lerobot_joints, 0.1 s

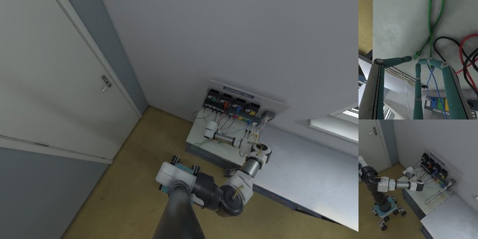R joints 71 31 -113 105 54 -98 77, 495 -226 798, 9 -55 -83, 99 16 0, 14, tips 0 -27 200, 6 3 200, -6 3 199. Torso joints 439. Base. Camera 37 19 1941, 38 18 -91, 41 -91 0
{"j1.pos": 70.6, "j2.pos": 30.6, "j3.pos": -113.2, "j4.pos": 105.5, "j5.pos": 53.7, "j6.pos": -97.6, "j7.pos": 77.1, "grip.pos": 8, "thumb_x.pos": 0.0, "thumb_y.pos": -26.7, "thumb_z.pos": 199.6, "index_x.pos": 5.9, "index_y.pos": 3.1, "index_z.pos": 199.8, "middle_x.pos": -5.9, "middle_y.pos": 3.1, "middle_z.pos": 199.3, "t1.pos": 438.6, "forward.pos": 0.0, "left.pos": 0.0, "turn_left.pos": 0.0}

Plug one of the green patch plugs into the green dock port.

{"j1.pos": 69.4, "j2.pos": 31.3, "j3.pos": -113.3, "j4.pos": 104.5, "j5.pos": 52.6, "j6.pos": -94.5, "j7.pos": 75.8, "grip.pos": 8, "thumb_x.pos": 0.0, "thumb_y.pos": -26.9, "thumb_z.pos": 199.6, "index_x.pos": 5.4, "index_y.pos": 3.0, "index_z.pos": 199.8, "middle_x.pos": -5.4, "middle_y.pos": 3.1, "middle_z.pos": 199.1, "t1.pos": 438.6, "forward.pos": 0.0, "left.pos": -0.1, "turn_left.pos": 0.0}
